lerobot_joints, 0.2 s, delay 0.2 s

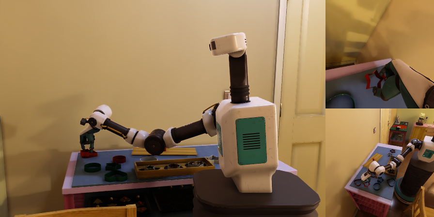R joints 64 18 53 -5 -79 24, 682 -454 77, 0 0 -100, 80 -60 0, 21, tips 15 22 124, 15 72 125, 6 44 68, -10 40 60, -21 39 55. Torso joints 270. Base. Camera 280 1056 532, 1 -99 -16, -100 -1 0
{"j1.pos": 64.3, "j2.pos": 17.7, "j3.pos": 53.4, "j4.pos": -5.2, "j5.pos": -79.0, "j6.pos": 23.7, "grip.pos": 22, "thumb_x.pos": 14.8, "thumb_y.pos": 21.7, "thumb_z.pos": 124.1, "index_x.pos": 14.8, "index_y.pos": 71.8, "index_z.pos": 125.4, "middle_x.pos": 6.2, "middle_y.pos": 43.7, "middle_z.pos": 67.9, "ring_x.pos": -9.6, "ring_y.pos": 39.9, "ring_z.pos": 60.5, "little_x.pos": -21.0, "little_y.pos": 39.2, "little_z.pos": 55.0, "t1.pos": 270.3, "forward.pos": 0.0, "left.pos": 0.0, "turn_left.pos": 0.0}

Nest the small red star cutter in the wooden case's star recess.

{"j1.pos": 55.4, "j2.pos": 23.8, "j3.pos": 73.1, "j4.pos": 8.9, "j5.pos": -88.0, "j6.pos": 13.0, "grip.pos": 7, "thumb_x.pos": 15.0, "thumb_y.pos": 27.3, "thumb_z.pos": 123.2, "index_x.pos": 15.6, "index_y.pos": 66.4, "index_z.pos": 124.7, "middle_x.pos": 6.2, "middle_y.pos": 43.6, "middle_z.pos": 66.8, "ring_x.pos": -9.6, "ring_y.pos": 40.9, "ring_z.pos": 59.3, "little_x.pos": -20.8, "little_y.pos": 40.1, "little_z.pos": 53.7, "t1.pos": 270.2, "forward.pos": 0.0, "left.pos": 0.1, "turn_left.pos": 0.0}
